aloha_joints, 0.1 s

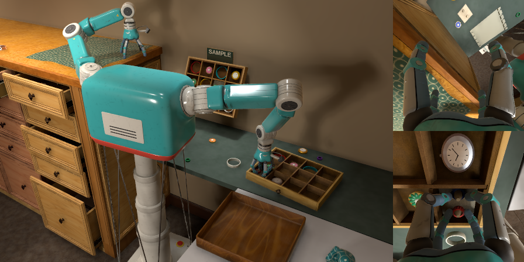R joints 65 97 -120 122 65 -36 -73, 232 -479 36, 0 1 -100, -51 86 1, 36, tips 0 -25 123, 25 0 123, 0 25 123, -25 0 123. L joints 98 75 -60 106 -63 109 -31, 385 289 461, 0 0 -100, 0 -100 0, 126, tips 0 73 123, 73 0 123, 0 -73 123, -73 0 123. Torso joints 537. Base. Camera -1083 -797 1021, 78 38 -50, 43 -90 -2
[1.709, 1.317, -1.046, 1.853, -1.102, 1.904, -0.544, 1.00, 0.000, 0.073, 0.123, 0.073, 0.000, 0.123, 0.000, -0.073, 0.123, -0.073, 0.000, 0.123, 1.142, 1.690, -2.091, 2.135, 1.139, -0.622, -1.276, 0.29, 0.000, -0.025, 0.123, 0.025, 0.000, 0.123, 0.000, 0.025, 0.123, -0.025, 0.000, 0.123, 0.537, 0.000, 0.000, 0.000]

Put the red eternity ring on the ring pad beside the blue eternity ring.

[1.709, 1.317, -1.046, 1.853, -1.102, 1.904, -0.544, 1.00, 0.000, 0.073, 0.123, 0.073, 0.000, 0.123, 0.000, -0.073, 0.123, -0.073, 0.000, 0.123, 1.142, 1.690, -2.091, 2.134, 1.140, -0.621, -1.277, 0.32, 0.000, -0.032, 0.123, 0.031, 0.000, 0.124, 0.000, 0.024, 0.121, -0.023, 0.000, 0.121, 0.537, 0.000, 0.000, 0.000]
